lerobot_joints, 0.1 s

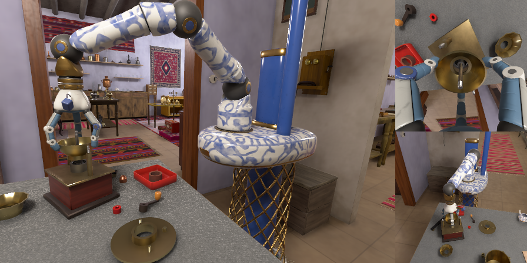R joints -19 53 -41 73 35 68 14, 626 -30 967, -1 1 -100, 79 -62 -1, 87, tips 0 -52 146, 44 26 147, -44 26 147. Torso joints 573. Base. Camera 641 644 1140, -52 -83 -22, -85 53 4
{"j1.pos": -19.3, "j2.pos": 52.6, "j3.pos": -40.9, "j4.pos": 72.8, "j5.pos": 35.1, "j6.pos": 67.5, "j7.pos": 14.4, "grip.pos": 61, "thumb_x.pos": 0.0, "thumb_y.pos": -52.4, "thumb_z.pos": 146.5, "index_x.pos": 44.4, "index_y.pos": 25.6, "index_z.pos": 146.8, "middle_x.pos": -44.1, "middle_y.pos": 25.8, "middle_z.pos": 146.8, "t1.pos": 572.5, "forward.pos": 0.0, "left.pos": 0.0, "turn_left.pos": 0.0}

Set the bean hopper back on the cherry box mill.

{"j1.pos": -19.4, "j2.pos": 52.8, "j3.pos": -40.8, "j4.pos": 73.0, "j5.pos": 35.2, "j6.pos": 67.2, "j7.pos": 14.5, "grip.pos": 51, "thumb_x.pos": 0.0, "thumb_y.pos": -36.9, "thumb_z.pos": 144.7, "index_x.pos": 23.2, "index_y.pos": 12.0, "index_z.pos": 142.8, "middle_x.pos": -23.0, "middle_y.pos": 12.1, "middle_z.pos": 142.7, "t1.pos": 572.5, "forward.pos": -0.1, "left.pos": 0.2, "turn_left.pos": 0.0}
